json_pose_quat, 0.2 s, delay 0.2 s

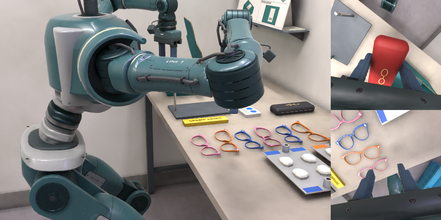R 333 -246 153, -1 -1 -100, -30 -95 1, 48. L 333 244 156, 1 0 -100, -30 95 0, 56. Base. Camera -115 -1029 484, 30 88 -36, 94 -33 -1
{"right": {"position": [0.333, -0.246, 0.153], "rotation": [0.005, 0.988, -0.154, -0.004], "gripper": 0.048}, "left": {"position": [0.333, 0.244, 0.156], "rotation": [0.003, -0.150, 0.989, -0.001], "gripper": 0.056}, "base": [0.000, 0.000, 0.000]}

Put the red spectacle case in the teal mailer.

{"right": {"position": [0.333, -0.247, 0.153], "rotation": [0.004, 0.988, -0.154, -0.003]}, "left": {"position": [0.333, 0.244, 0.157], "rotation": [0.003, -0.150, 0.989, 0.000], "gripper": 0.048}, "base": [-0.006, 0.063, 0.128]}
